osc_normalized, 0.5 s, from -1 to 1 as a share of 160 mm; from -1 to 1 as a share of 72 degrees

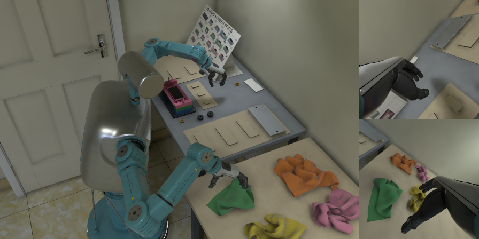R 475 -370 194, 0 0 -100, 100 0 0, 96, tips 15 -12 123, 21 106 124, 4 106 125. L 542 360 102, 0 0 -100, -99 -17 0, 34, tips 15 -22 124, 22 -71 126, 4 -72 125. Base. Camera 269 -1214 1318, 3 73 -68, 100 -7 -2

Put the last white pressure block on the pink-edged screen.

[0.000, 0.000, 0.000, 0.000, 0.000, 0.000, -1.00, 0.000, 0.000, 0.000, 0.000, 0.000, 0.000, 0.000, 0.000, 0.000, 0.000, 0.000, 0.000, 0.000, 0.000, 0.000, 0.28, 0.000, 0.000, 0.000, 0.000, 0.000, 0.000, 0.000, 0.000, 0.000, 0.161, 0.071, -0.021]
